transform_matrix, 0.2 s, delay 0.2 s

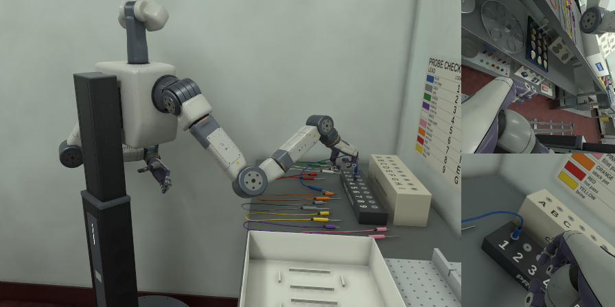R 572 -516 85, 15 6 -99, 83 -55 9, 11, tips 18 28 107, 18 66 108, 7 43 74, -10 40 66, -21 39 59. L 98 27 15, -83 -56 -4, -51 73 46, 96, tips 15 12 123, 21 -106 124, 4 -106 125, -13 -107 122, -28 -104 102. Base. Camera -656 -1246 591, 64 70 -31, 74 -67 1
right matrix: 0.538 0.830 0.148 0.572 0.832 -0.551 0.063 -0.516 0.133 0.089 -0.987 0.085; gripper: 0.011; thumb: 0.018 0.028 0.107; index: 0.018 0.066 0.108; middle: 0.007 0.043 0.074; ring: -0.010 0.040 0.066; little: -0.021 0.039 0.059
left matrix: 0.228 -0.508 -0.831 0.098 -0.397 0.731 -0.556 0.027 0.889 0.456 -0.035 0.015; gripper: 0.096; thumb: 0.015 0.012 0.123; index: 0.021 -0.106 0.124; middle: 0.004 -0.106 0.125; ring: -0.013 -0.107 0.122; little: -0.028 -0.104 0.102
base: 0.000 0.000 0.000

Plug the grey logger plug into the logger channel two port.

right matrix: 0.089 0.987 0.133 0.529 0.994 -0.079 -0.077 -0.518 -0.066 0.139 -0.988 0.083; index: 0.018 0.067 0.108
left matrix: 0.228 -0.508 -0.831 0.098 -0.397 0.731 -0.555 0.027 0.889 0.456 -0.035 0.015
